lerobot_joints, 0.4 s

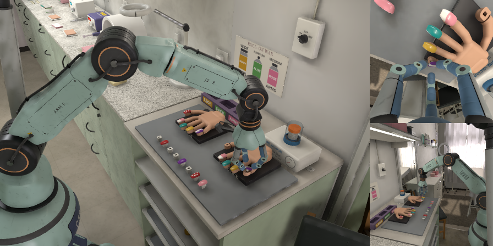R joints 5 35 73 3 59 -30, 599 -48 971, 8 2 -100, 91 40 9, 24, tips 0 -20 147, 17 10 146, -18 10 147. Torso joints 255. Base. Camera 287 -707 1619, 15 80 -58, 98 -18 -1
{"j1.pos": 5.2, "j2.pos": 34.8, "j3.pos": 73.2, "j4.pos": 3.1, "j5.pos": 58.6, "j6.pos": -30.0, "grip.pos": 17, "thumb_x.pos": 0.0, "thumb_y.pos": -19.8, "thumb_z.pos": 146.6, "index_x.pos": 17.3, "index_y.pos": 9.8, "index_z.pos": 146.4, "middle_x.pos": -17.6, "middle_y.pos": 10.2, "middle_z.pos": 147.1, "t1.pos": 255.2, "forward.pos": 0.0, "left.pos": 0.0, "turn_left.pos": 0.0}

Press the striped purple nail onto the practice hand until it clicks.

{"j1.pos": 5.2, "j2.pos": 34.8, "j3.pos": 73.2, "j4.pos": 3.0, "j5.pos": 58.6, "j6.pos": -30.0, "grip.pos": 6, "thumb_x.pos": 0.0, "thumb_y.pos": -11.7, "thumb_z.pos": 146.6, "index_x.pos": 10.9, "index_y.pos": 6.6, "index_z.pos": 146.4, "middle_x.pos": -9.6, "middle_y.pos": 5.5, "middle_z.pos": 146.4, "t1.pos": 255.2, "forward.pos": -0.1, "left.pos": 0.0, "turn_left.pos": 0.0}
